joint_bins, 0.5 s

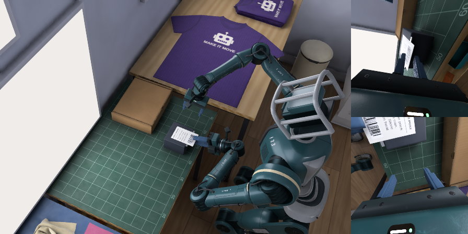R joints 111 24 -117 88 -76 70 -36, 525 -108 126, 12 0 -99, 99 7 12, 74. L joints 53 17 -94 119 -21 -105 -1, 442 14 78, 95 4 -31, -31 0 -95, 22. Torso joints 265. Base. Camera 161 1007 1579, 23 -57 -79, -89 -44 6

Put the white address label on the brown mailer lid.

128 128 128 128 128 128 128 171 129 129 131 124 130 133 128 34 128 128 128 128
